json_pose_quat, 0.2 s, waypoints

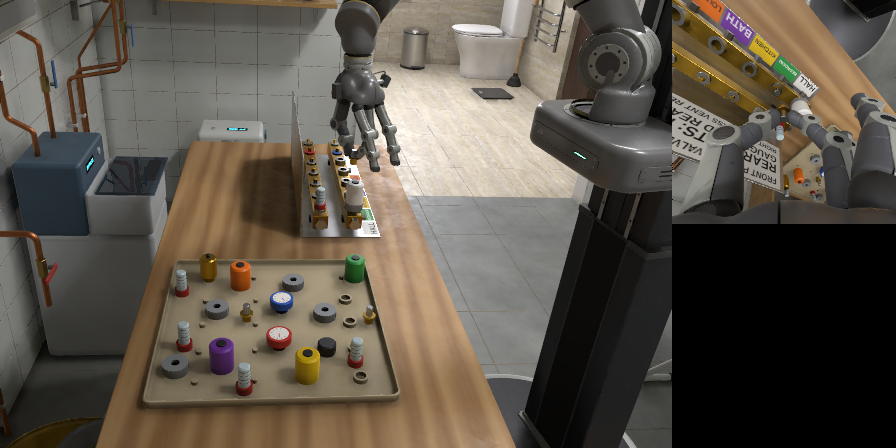R 457 -276 176, -2 5 -100, -43 90 6, 7, tips 0 -16 175, 30 95 176, 0 14 178, -30 95 176. Base. Camera 891 944 677, -28 -84 -47, -96 28 6
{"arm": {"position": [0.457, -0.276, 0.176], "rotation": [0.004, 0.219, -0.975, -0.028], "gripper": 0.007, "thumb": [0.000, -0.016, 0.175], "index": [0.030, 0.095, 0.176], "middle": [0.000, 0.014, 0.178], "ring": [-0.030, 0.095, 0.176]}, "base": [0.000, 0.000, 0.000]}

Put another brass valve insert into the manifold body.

{"arm": {"position": [0.449, -0.322, 0.161], "rotation": [0.005, 0.233, -0.972, -0.024], "gripper": 0.000, "thumb": [0.000, -0.009, 0.172], "index": [0.030, 0.096, 0.176], "middle": [0.000, 0.000, 0.172], "ring": [-0.030, 0.096, 0.176]}, "base": [0.000, 0.000, -0.001]}
